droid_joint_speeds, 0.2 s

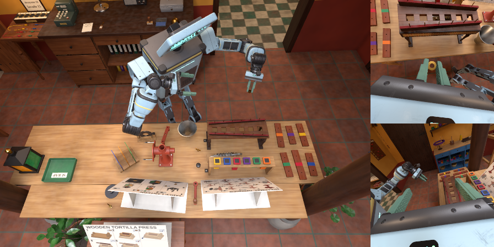R joints 87 43 -22 137 -94 72 34, 364 -94 556, 46 84 -29, 86 -51 -10, 109. L joints 50 65 -17 117 -91 82 -16, 454 314 292, 34 -46 -82, -81 -59 0, 19. Torso joints 479. Base. Camera 1004 -544 1454, -44 26 -86, 58 81 -5

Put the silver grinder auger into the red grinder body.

[-0.06, -0.05, -0.27, -0.20, -0.07, 0.11, -0.31, 0.13, 0.00, 0.00, 0.00, 0.00, 0.00, 0.00, 0.00, 1.00, 0.000, 0.000, 0.000, 0.00]
